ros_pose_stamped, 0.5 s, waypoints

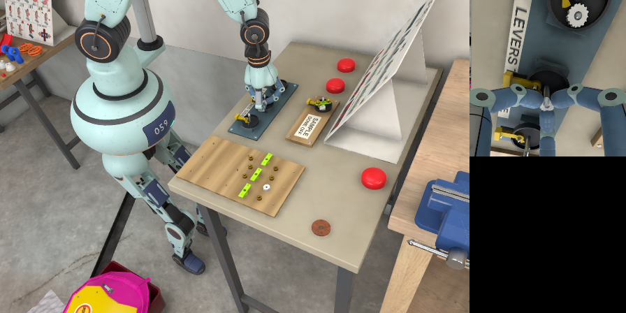R 360 152 20, 0 0 -100, 96 -26 0, 12, tips 0 -15 131, 12 6 131, -12 7 132. Base. Camera 820 -603 744, -44 54 -72, 86 49 -16
pose: {position: {x: 0.3598, y: 0.1523, z: 0.0204}, orientation: {x: -0.795, y: -0.607, z: 0.000, w: 0.002}}
gripper: {position: 0.0123}
thumb: {thumb_x: 0.0000, thumb_y: -0.0151, thumb_z: 0.1313}
index: {index_x: 0.0123, index_y: 0.0059, index_z: 0.1314}
middle: {middle_x: -0.0122, middle_y: 0.0066, middle_z: 0.1317}
base: {forward: 0.0000, left: 0.0000, turn_left: 0.000}

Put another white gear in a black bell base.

pose: {position: {x: 0.3604, y: 0.1531, z: 0.0204}, orientation: {x: -0.795, y: -0.607, z: 0.000, w: 0.002}}
gripper: {position: 0.0169}
thumb: {thumb_x: 0.0000, thumb_y: -0.0172, thumb_z: 0.1314}
index: {index_x: 0.0145, index_y: 0.0070, index_z: 0.1315}
middle: {middle_x: -0.0142, middle_y: 0.0076, middle_z: 0.1317}
